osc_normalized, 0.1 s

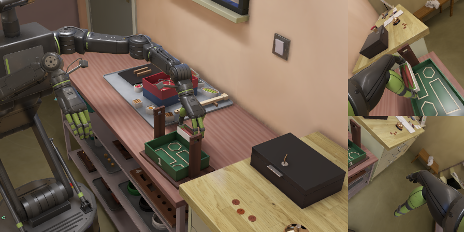R 559 -29 274, 0 0 -100, 100 0 0, 96, tips 15 -12 123, 21 106 124, 4 106 125, -13 107 122, -28 104 102. L 686 345 152, 5 -14 -99, -99 8 -6, 94, tips 15 7 124, 24 -102 125, 6 -101 125, -11 -43 56, -22 -42 51. Base. Camera 1714 -603 1108, -64 55 -54, 65 76 0

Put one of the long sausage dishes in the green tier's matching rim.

[0.000, 0.000, 0.000, 0.000, 0.000, 0.000, -1.00, 0.000, 0.000, 0.000, 0.000, 0.000, 0.000, 0.000, 0.000, 0.000, 0.000, 0.000, 0.000, 0.000, 0.000, 0.000, -0.002, 0.007, -0.125, 0.000, 0.000, 0.000, -0.64, 0.000, 0.000, 0.000, 0.000, 0.000, 0.000, 0.000, 0.000, 0.000, 0.000, 0.000, 0.000, 0.000, 0.000, 0.000, 0.000, 0.000, 0.000]
